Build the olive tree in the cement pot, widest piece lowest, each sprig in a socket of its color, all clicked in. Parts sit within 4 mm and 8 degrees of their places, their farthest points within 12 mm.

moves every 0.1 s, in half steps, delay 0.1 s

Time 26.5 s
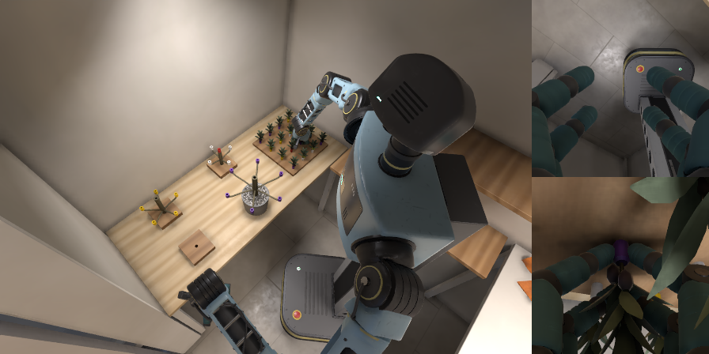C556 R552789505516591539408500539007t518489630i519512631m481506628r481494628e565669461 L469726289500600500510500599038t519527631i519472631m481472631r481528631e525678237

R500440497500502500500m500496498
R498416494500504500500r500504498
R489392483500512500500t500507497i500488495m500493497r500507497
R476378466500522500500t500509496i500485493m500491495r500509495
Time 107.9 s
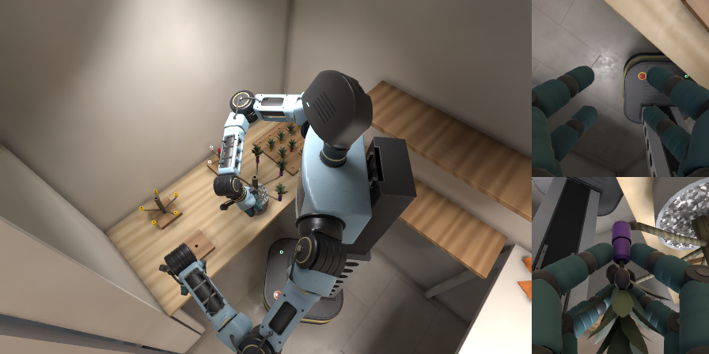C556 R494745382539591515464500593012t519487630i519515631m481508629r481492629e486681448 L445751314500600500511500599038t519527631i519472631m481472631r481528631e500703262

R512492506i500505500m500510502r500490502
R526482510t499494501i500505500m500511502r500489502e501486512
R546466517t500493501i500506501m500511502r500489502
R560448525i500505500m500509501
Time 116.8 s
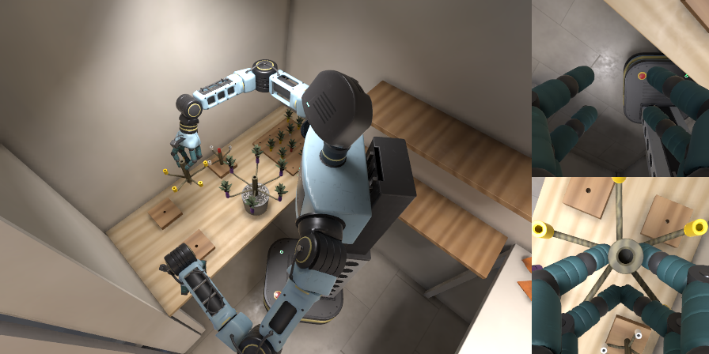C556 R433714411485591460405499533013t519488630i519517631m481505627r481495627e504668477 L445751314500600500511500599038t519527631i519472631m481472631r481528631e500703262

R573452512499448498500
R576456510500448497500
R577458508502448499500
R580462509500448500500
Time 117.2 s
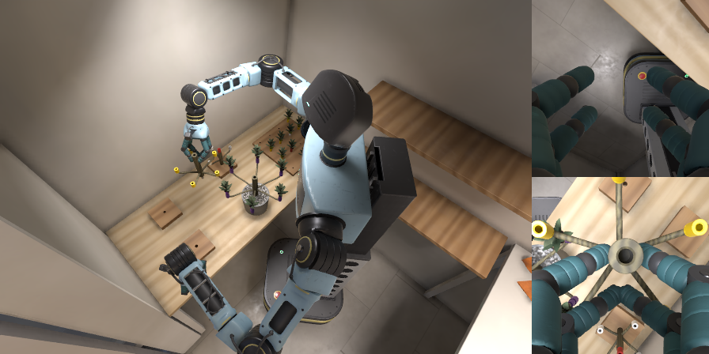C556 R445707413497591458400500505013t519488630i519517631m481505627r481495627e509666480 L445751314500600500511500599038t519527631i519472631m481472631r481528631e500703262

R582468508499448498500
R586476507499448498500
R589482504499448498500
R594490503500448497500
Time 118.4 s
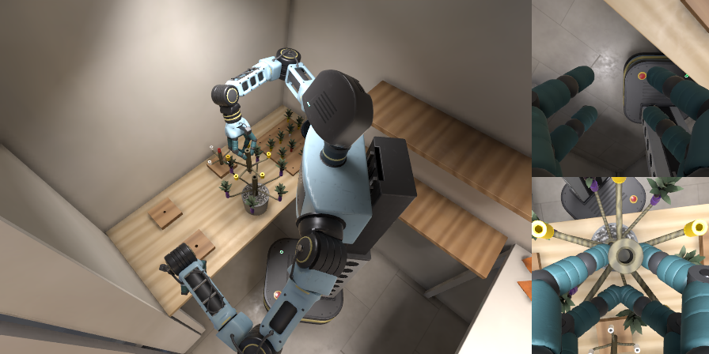C556 R487706415527591468425499434013t519488630i519516631m481505627r481495627e524666488 L445751314500600500511500599038t519527631i519472631m481472631r481528631e500703262

hold
hold
hold
hold
hold
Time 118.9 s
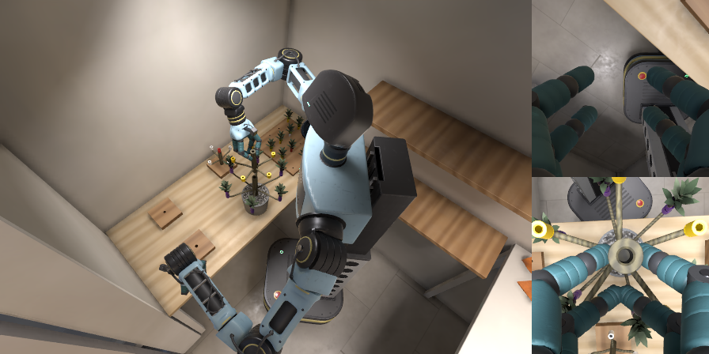C556 R489707415529590469427500432013t519488630i519516631m481505627r481495627e525666489 L445751314500600500511500599038t519527631i519472631m481472631r481528631e500703262

R502500499
R500502497
hold
hold
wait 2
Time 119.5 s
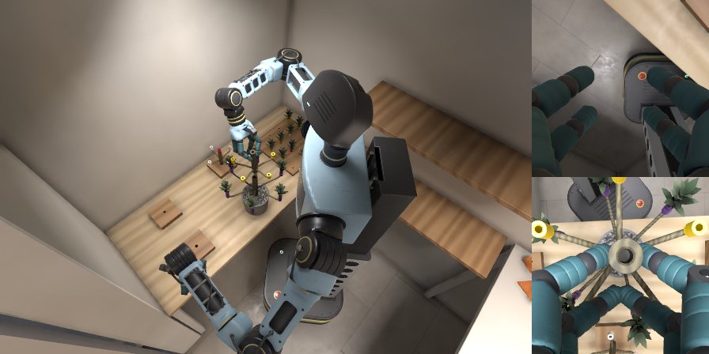C556 R489707415529590469427500432013t519488630i519516631m481505627r481495627e524666488 L445751314500600500511500599038t519527631i519472631m481472631r481528631e500703262

R503504500500500503500
R506510501498500504500
R506514501498500507500
R506516501
R504512502498500504500
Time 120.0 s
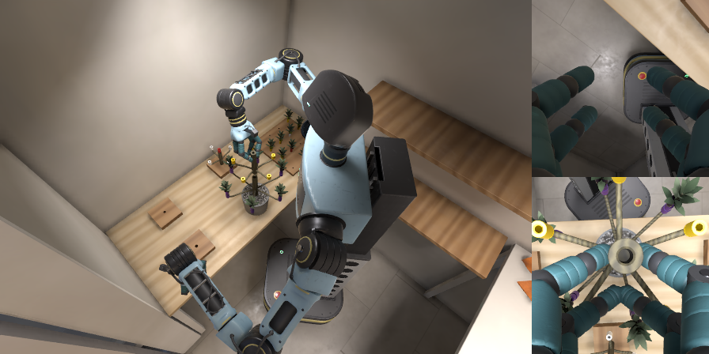C556 R489709415527591468427498432013t519488630i519516631m481505627r481495627e526666489 L445751314500600500511500599038t519527631i519472631m481472631r481528631e500703262

hold
hold
Rt500528484i500454463
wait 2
R503500498
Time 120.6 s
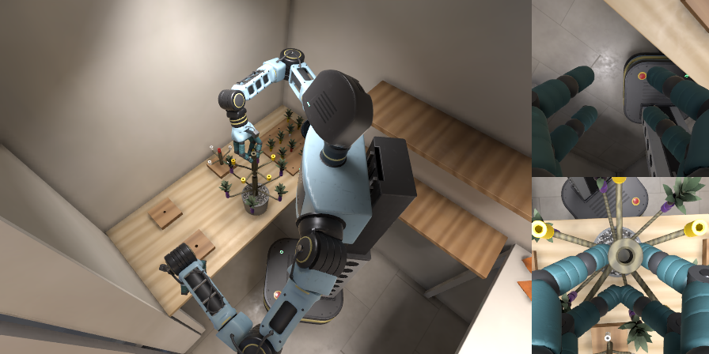C556 R490710415526591467427496432013t519487630i519516631m481505627r481495627e527667489 L445751314500600500511500599038t519527631i519472631m481472631r481528631e500703262

R502502496
R502506496
R502510496
R503512498
R504514499
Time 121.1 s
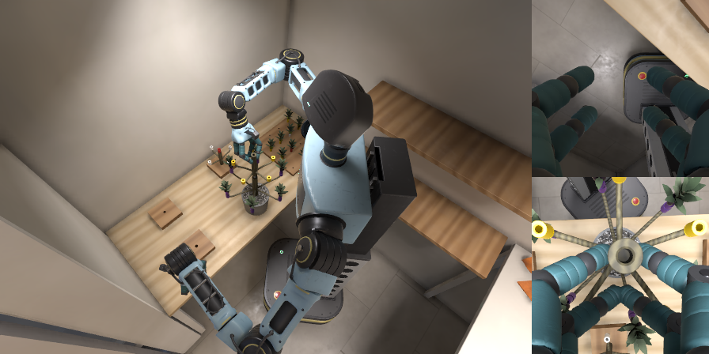C556 R490712415526591467427496432013t519487630i519516631m481505627r481495627e527667489 L445751314500600500511500599038t519527631i519472631m481472631r481528631e500703262

hold
hold
hold
hold
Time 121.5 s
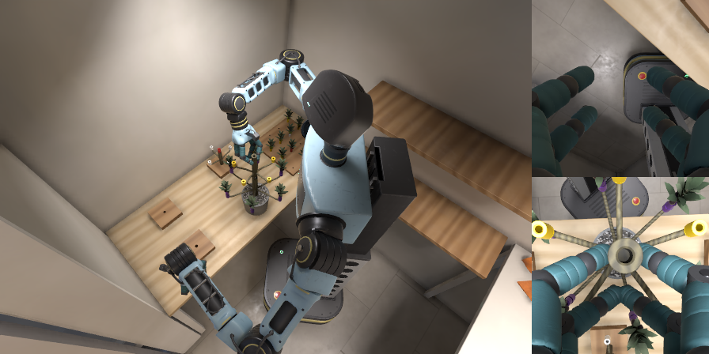C556 R490713415526591467427496432013t519487630i519516631m481505627r481495627e527667489 L445751314500600500511500599038t519527631i519472631m481472631r481528631e500703262

R502512499
R502524499
R502530499
R503530500
R503528500
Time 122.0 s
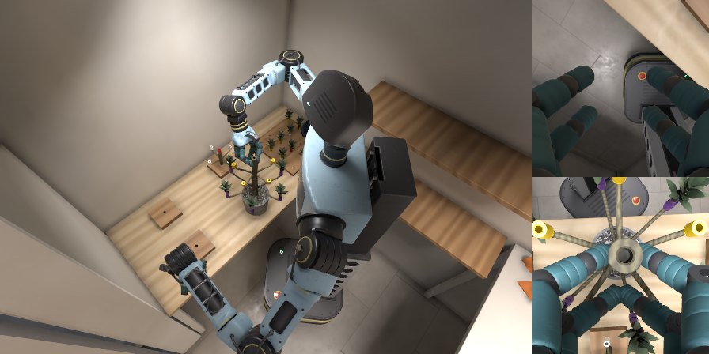C556 R490717415526591467427496432013t519487630i519516631m481505627r481495627e527668489 L445751314500600500511500599038t519527631i519472631m481472631r481528631e500703262

R502530499
Rt500530481i500455466
hold
R503516498
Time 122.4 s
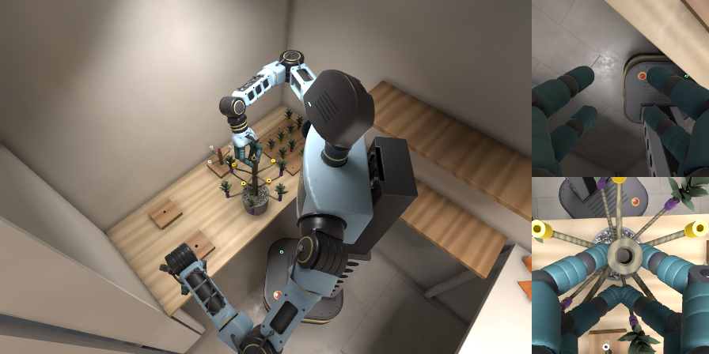C556 R490717415527590466427496432012t519487629i519516630m481505627r481495627e527669489 L445751314500600500511500599038t519527631i519472631m481472631r481528631e500703262

R503504498
R503496498504500502500
R503490498
R503488498
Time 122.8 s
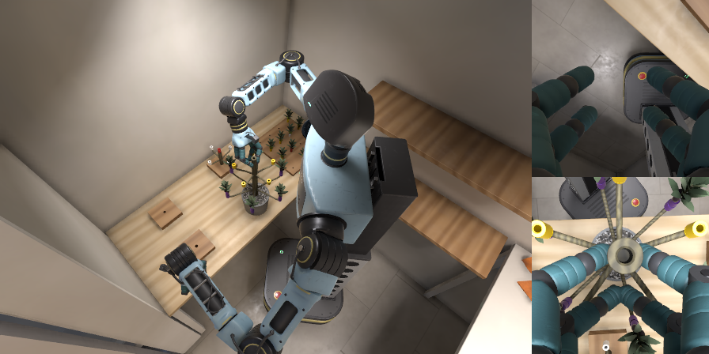C556 R490717415527590466427496432012t519487629i519516630m481505627r481495627e527669489 L445751314500600500511500599038t519527631i519472631m481472631r481528631e500703262

hold
hold
hold
R503494498503500498500t500524488i500464478m500473481r500527481
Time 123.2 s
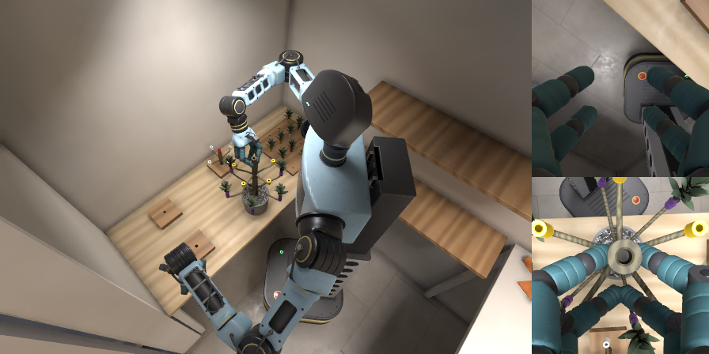C556 R490717415526591467427496431013t519487630i519516631m481505627r481495627e527669489 L445751315500600500511500599038t519527631i519472631m481472631r481528631e500703262

R503498498505500494500t500509497i500486495m500490495r500510495
Rt500499500i500501500m500501500r500499500
Rt500497500i500503500m500503500r500497500
Rt500495500i500505500m500505500r500495500
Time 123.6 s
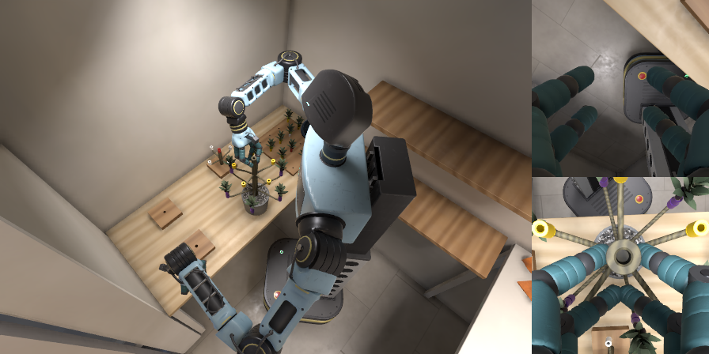C556 R490717415528591469427499431015t519486630i519517631m481506628r481494628e526669489 L445751314500600500511500599038t519527631i519472631m481472631r481528631e500703262

R502496499t500488500i500511500m500515502r500485502
R500484503t500488501m500516503r500484503
R495468506t500495501i500503500m500512503
R491446512t500493500i500505499m500514501r500486501
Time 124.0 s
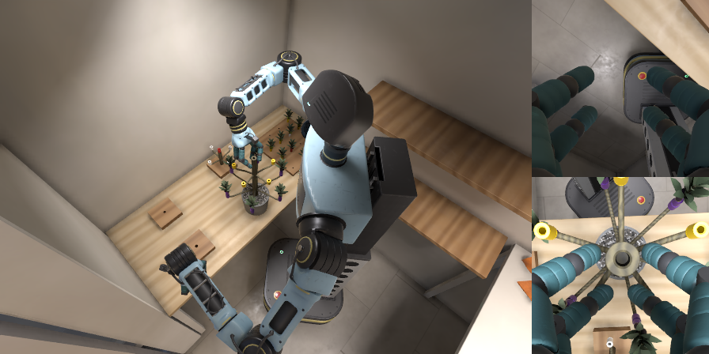C556 R490716415528591470427500431034t519476631i519526631m481517630r481483630e525669489 L445751314500600500511500599038t519527631i519472631m481472631r481528631e500703262

R488430517i500504500
R488442524503502500500t500495500m500508500
R490470536504506502500r500496500
R488508563509514505500
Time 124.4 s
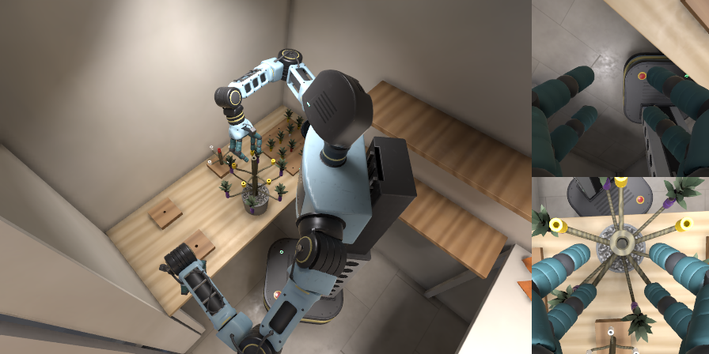C556 R487706418528591470427500432045t519469631i519531631m481530631r481470631e526666489 L445751314500600500511500599038t519527631i519472631m481472631r481528631e500703262

R487538588514522512500
R486558609519530515500
R487568621522534516500
R490574624527536515500
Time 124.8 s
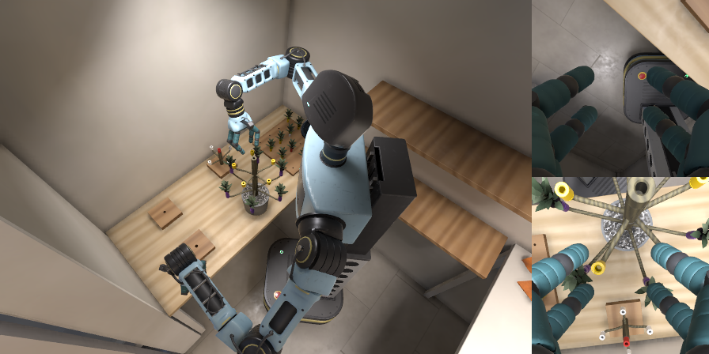C556 R485710429521594472420500439046t519468631i519531631m481531631r481469631e534666491 L445751314500600500511500599038t519527631i519472631m481472631r481528631e500703262

R491576623529538515500
R493578622531540514500
R495578618533540513500
R498578615533540513500
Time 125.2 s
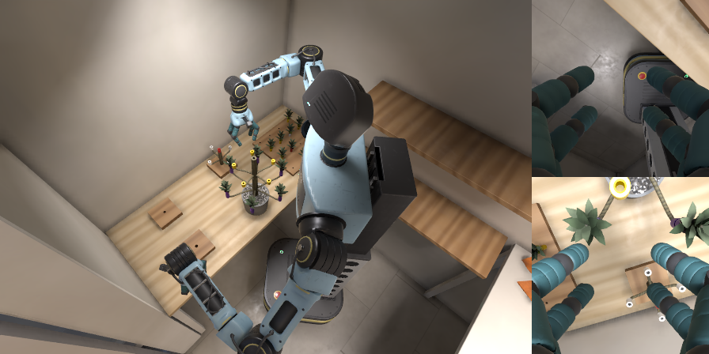C556 R482722449508598483410500457046t519469631i519531631m481531631r481469631e546665492 L445751314500600500511500599038t519527631i519472631m481472631r481528631e500703262

R500578611534540512500
R503580609535540509500
R506582606535540506500
R510584604534542504500
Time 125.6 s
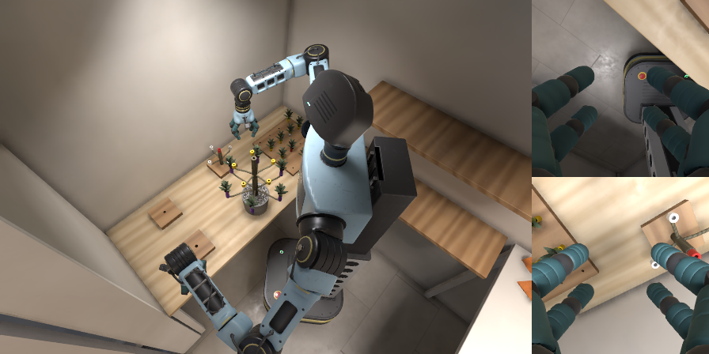C556 R481735467501600499402500478046t519469631i519531631m481531631r481469631e551665492 L445751314500600500511500599038t519527631i519472631m481472631r481528631e500703262

R513588601535542503500
R517592601534540502500
R520598601536540500500
R524602600534538499500
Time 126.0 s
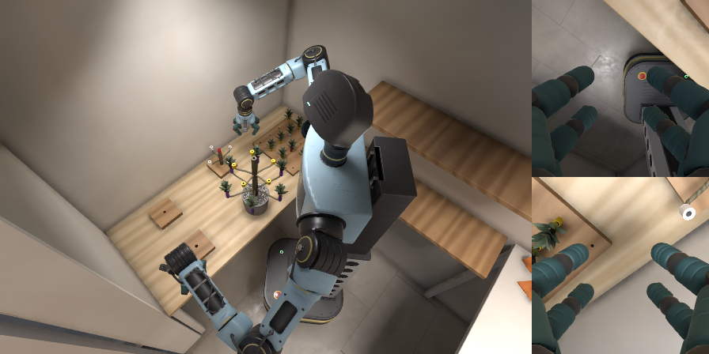C556 R482749484501599516400501501046t519469631i519531631m481531631r481469631e550666492 L445751314500600500511500599038t519527631i519472631m481472631r481528631e500703262

R526604599533538497500
R525600592529534495500e449536496
R522590584526530495500
R517570568520522497500
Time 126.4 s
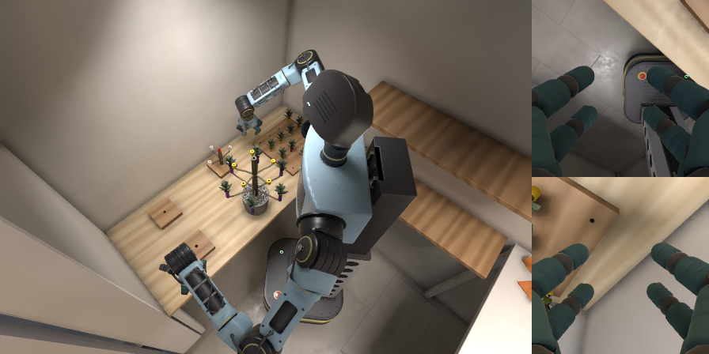C556 R486767502509594533403501524046t519469631i519531631m481531631r481469631e542673492 L445751314500600500511500599038t519527631i519472631m481472631r481528631e500703262

R512548549513516497500
R508528527
R506512511504504499500
hold
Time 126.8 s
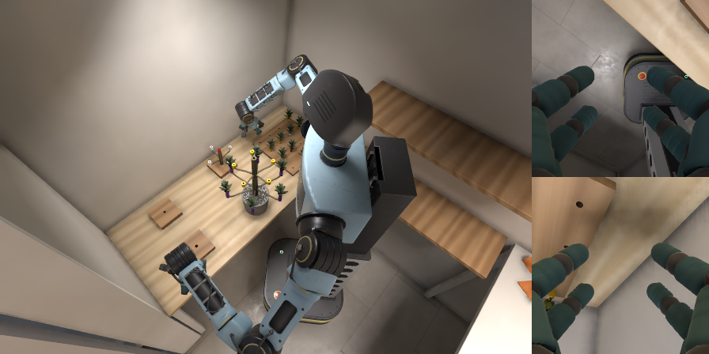C556 R487775510514591539405501532046t519469631i519531631m481531631r481469631e539675491 L445751315500600500511500599038t519527631i519472631m481472631r481528631e500703262

R502500499
hold
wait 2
L502498499
R502488499e497490500 L502490499e498490501
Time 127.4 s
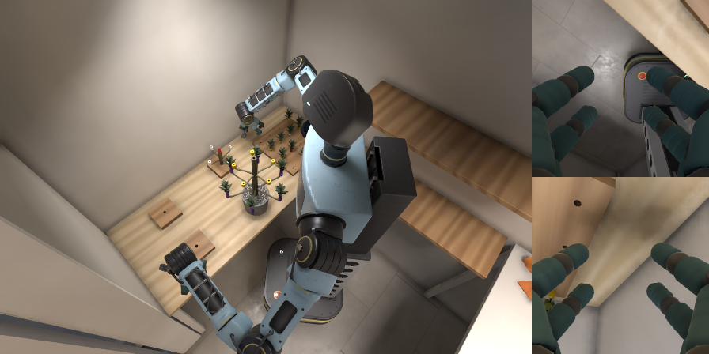C556 R487775510514591540405500532046t519469631i519531631m481531631r481469631e538676491 L445751314500600500511500599038t519527631i519472631m481472631r481528631e500703262

R502472499e497472500 L502472499e498474501
R502452499e500456500 L502454499e498458501
R502440499e500446500 L503442498e498448501
R502438499e500444500 L503440498e498444501
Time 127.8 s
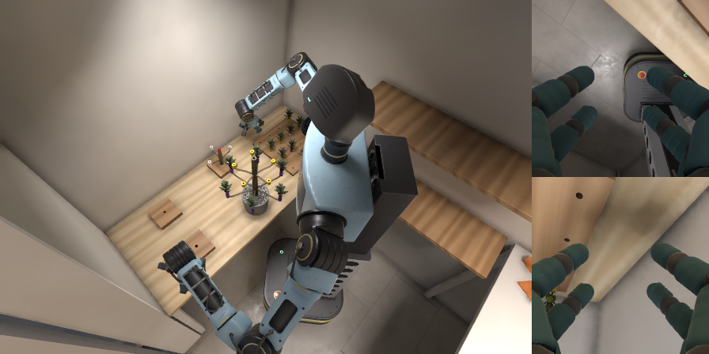C556 R487771510514591540405500532046t519469631i519531631m481531631r481469631e538672491 L445746315500600500511500599038t519527631i519472631m481472631r481528631e500700262

R502448499e496448498 L502448499e500446503
R502466499e494464499 L502466499e500462503
hold
hold
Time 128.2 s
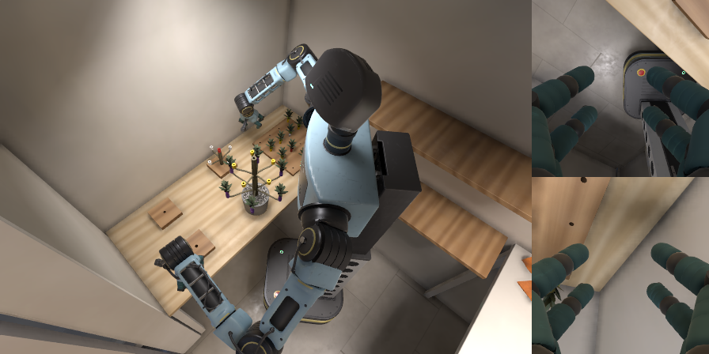C556 R487763510514591540405500532046t519469631i519531631m481531631r481469631e538663491 L445738314500600500511500599038t519527631i519472631m481472631r481528631e500691262

hold
hold
B499499497
B496494484
B492487466
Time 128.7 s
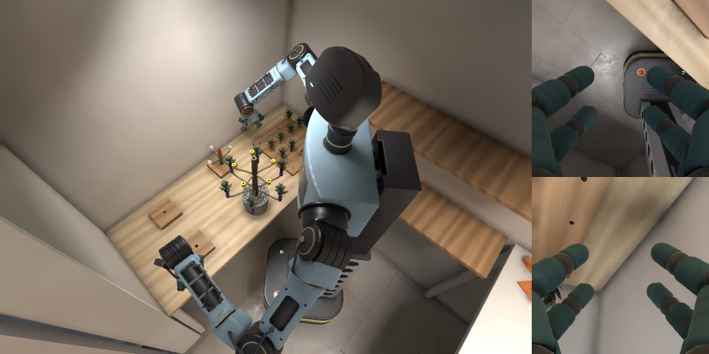C556 R488763511514591540405500532046t519469631i519531631m481531631r481469631e539663491 L445738315500600500511500599038t519527631i519472631m481472631r481528631e500691262

B488481451
B485479445
B486480448
B489484459
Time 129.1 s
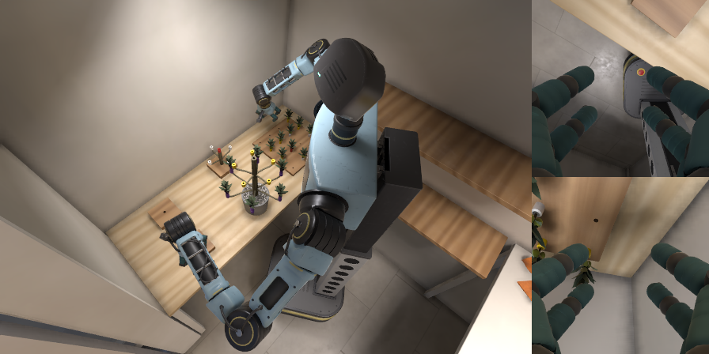C556 R518763527520591537411500546046t519469631i519531631m481531631r481469631e568663501 L446738340500600500526500597039t519527631i519472631m481472631r481528631e491691281

B494491477
hold
hold
hold
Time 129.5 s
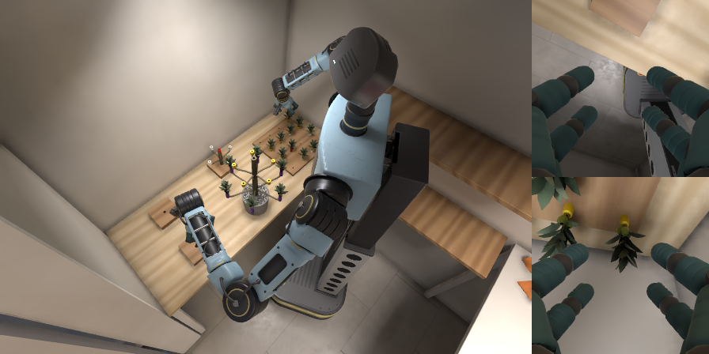C556 R531763533522591536414500551046t519469631i519531631m481531631r481469631e576663502 L448738350500600500532500595039t519528631i519472631m481472631r481528631e490691286

hold
hold
hold
hold
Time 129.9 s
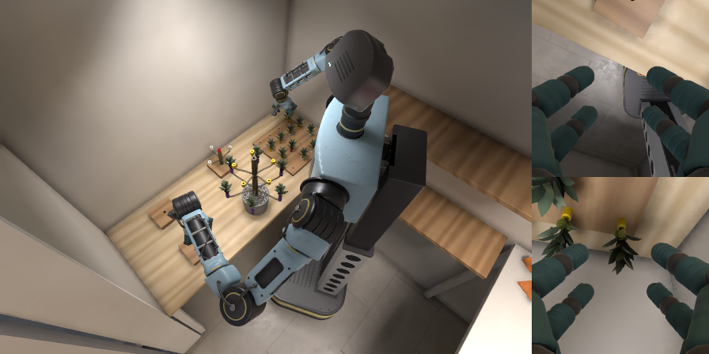C556 R530763532522591536414500551046t519469631i519531631m481531631r481469631e575663502 L447738349500600500532500595039t519528631i519472631m481472631r481528631e490691286

hold
hold
R500498497
hold
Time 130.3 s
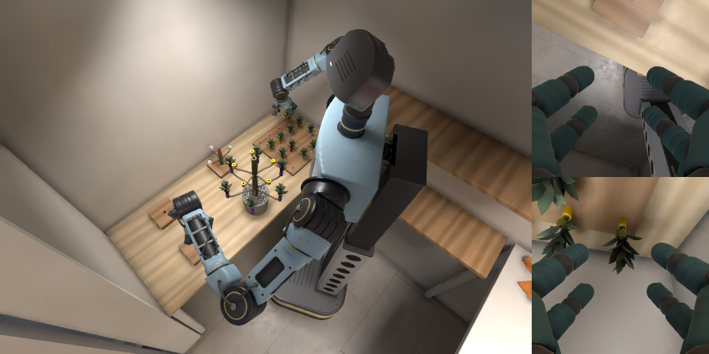C556 R530763532522591536414500551046t519469631i519531631m481531631r481469631e575663502 L447738349500600500532500595039t519528631i519472631m481472631r481528631e490691286

hold
hold
R497498500500508500500
R493498501500516500500
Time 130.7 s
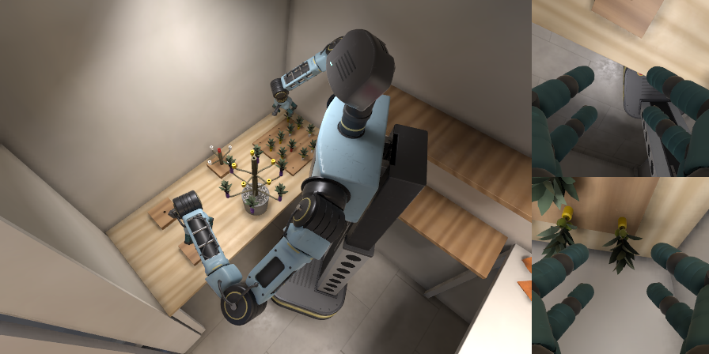C556 R530763532522591536414500551046t519469631i519531631m481531631r481469631e575663502 L447738349500600500532500595039t519528631i519472631m481472631r481528631e490691286

R490496503501528502500
R486496505501534502500
R486496505500534500500
R488496504500526500500
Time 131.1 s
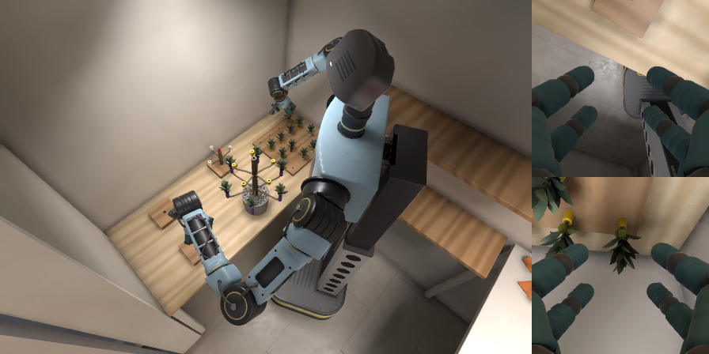C556 R528763532526591533421500561046t519469631i519531631m481531631r481469631e572664502 L447738349500600500532500595039t519528631i519472631m481472631r481528631e490691286

R491498502500516500500
hold
hold
hold
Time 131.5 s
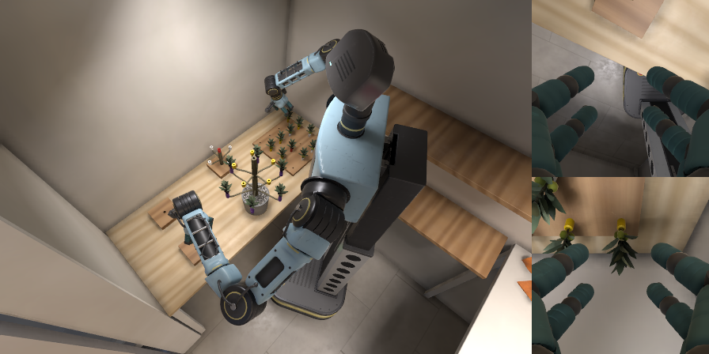C556 R526763533530591530429500570046t519469631i519531631m481531631r481469631e569666502 L447738349500600500532500595039t519528631i519472631m481472631r481528631e490691286

hold
R511504507
R519512515502502499500
R530522525
R534530532
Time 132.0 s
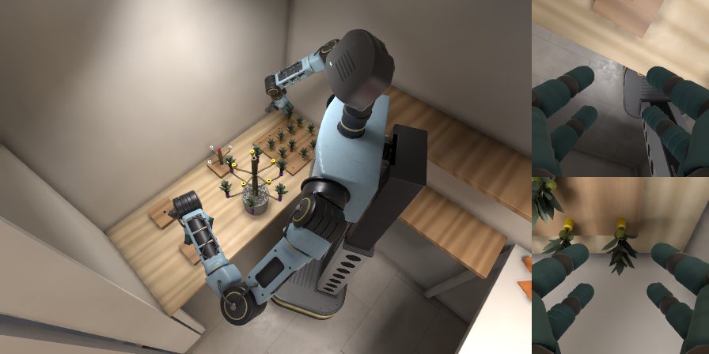C556 R528764535530591530429500571046t519469631i519531631m481531631r481469631e569666502 L447738349500600500532500595039t519528631i519472631m481472631r481528631e490691286

R536538533
R534544532
R526552523
R518558514
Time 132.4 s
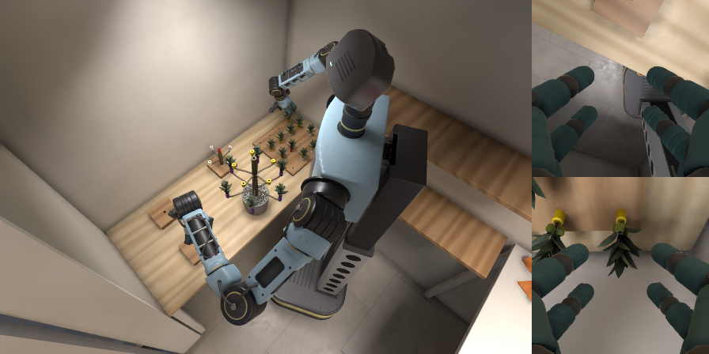C556 R533770540531590530430500571046t519469631i519531631m481531631r481469631e568669501 L447738349500600500532500595039t519528631i519472631m481472631r481528631e490691286

R511562507
R507564502
R511564507
R516560511
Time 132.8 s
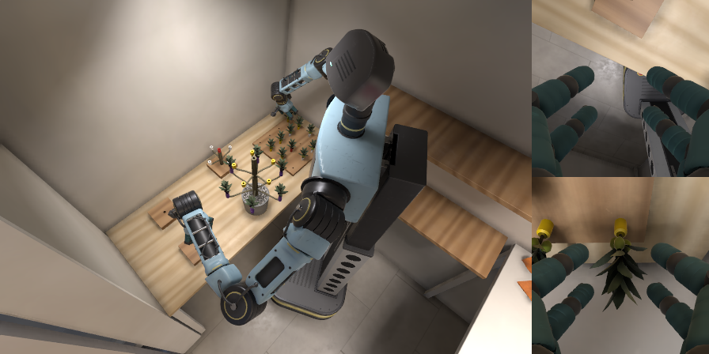C556 R535780542531590530430500571046t519469631i519531631m481531631r481469631e563676499 L447738349500600500532500595039t519528631i519472631m481472631r481528631e490691286

R518548514
R517534512t500505500i500495500m500495500r500505500
R513520510
R509510505t500505500i500495500
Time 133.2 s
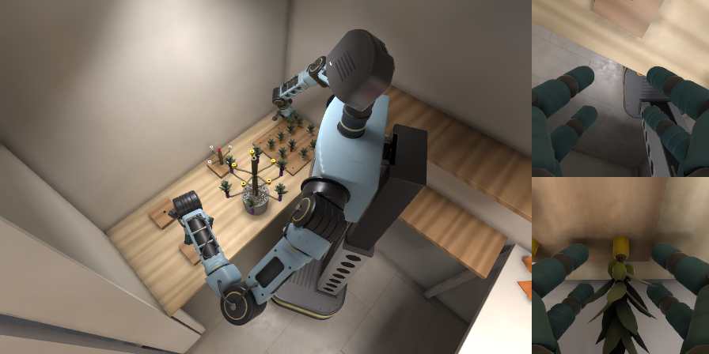C556 R537788544531590530430500571043t519471631i519530631m481529631r481471631e560681496 L447738349500600500532500595039t519528631i519472631m481472631r481528631e490691286

R504504502t500505500i500495500m500495500r500505500
Rt500505500i500495500m500495500r500504500
Rt500505500i500495500m500495500r500504500
Rt500505500i500495500m500495500r500504500
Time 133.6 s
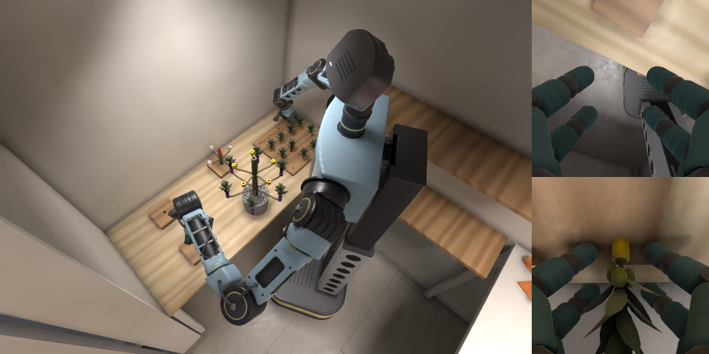C556 R538789545530590530430500571033t519476631i519525631m481524631r481475631e560682496 L447738349500600500532500595039t519528631i519472631m481472631r481528631e490691286

Rt500505500i500495500m500495500r500504500
Rt500505500i500495500m500495500r500504500
Rt500505500i500495500m500495500r500504500
Rt500505500i500495500m500495500r500504500
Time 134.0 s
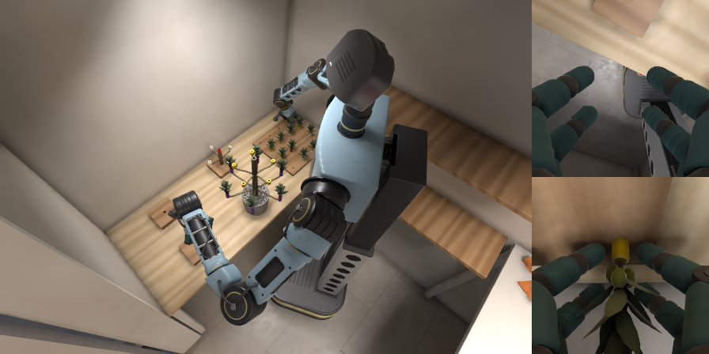C556 R538789545530590530429500571020t519483631i519519631m481518631r481480631e560682496 L447738349500600500532500595039t519528631i519472631m481472631r481528631e490691286

Rt500505500i500495500m500495500r500504500
Rt500505500i500495500m500495500r500504500
Rt500504500i500495500m500495500r500504500
Rt500500499i500499499r500504500
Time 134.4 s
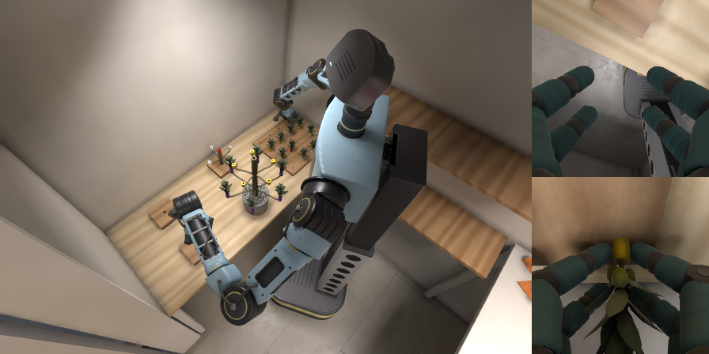C556 R538789545530590530429500571011t519488631i519515632m481513631r481484631e560682496 L447738349500600500532500595039t519528631i519472631m481472631r481528631e490691286

Rt500504499i500494498m500497499r500503499
Rt500510495i500485493m500488494r500511495
Rt500516493i500476489m500480489r500519490
Rt500512495i500481492m500486493r500514494
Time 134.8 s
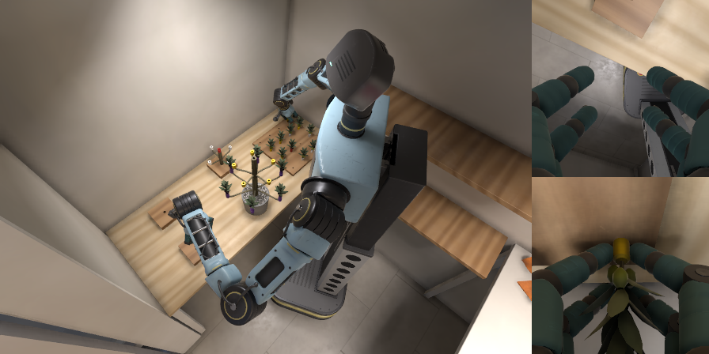C556 R538789545530590530430500571008t519489631i519513631m481506629r481491629e560682496 L447738349500600500532500595039t519528631i519472631m481472631r481528631e490691286

Rt500507498i500488495m500497499r500503499
Rr500503499
hold
R500496497t500507497
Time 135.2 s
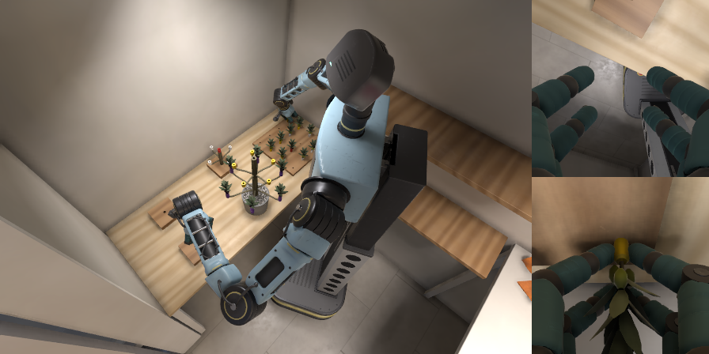C556 R538789545530590530429500571007t519490631i519512631m481504628r481492628e560682496 L447738349500600500532500595039t519528631i519472631m481472631r481528631e490691286

hold
hold
hold
R502484499
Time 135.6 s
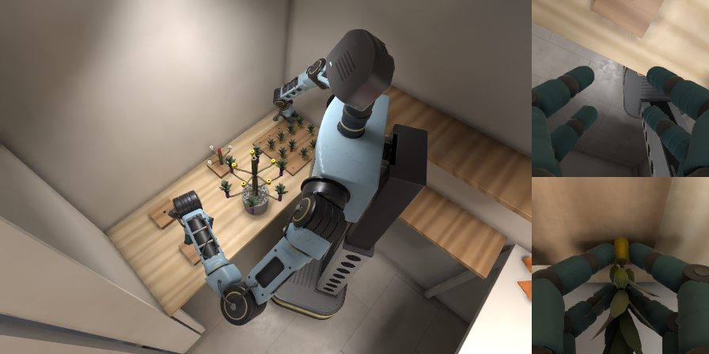C556 R538789545530590530429500571006t519490631i519512631m481505628r481492628e560682496 L447738349500600500532500595039t519528631i519472631m481472631r481528631e490691286

R502468499
R500450497
R499438496e527450522
R491438482t500508496i500486494m500494497r500506497
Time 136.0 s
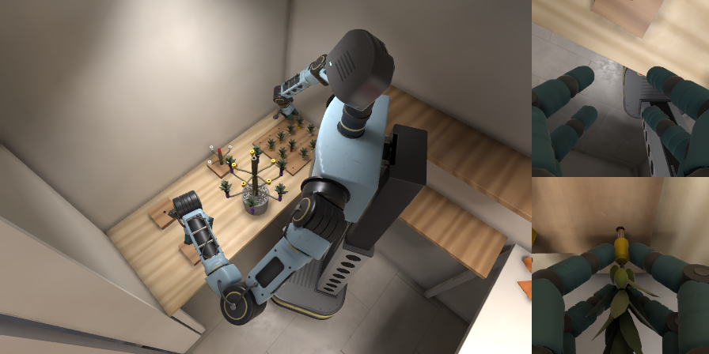C556 R538784545530590530429500571006t519490631i519512631m481505628r481492628e562679497 L447738349500600500532500595039t519528631i519472631m481472631r481528631e490691286

R479442466t500510496i500483493m500492496r500509496
R462440441t500512495i500481491m500489494r500511495
R448432419t500514493i500477488m500485491r500515492
R437424405t500516492i500475486m500483490r500517491
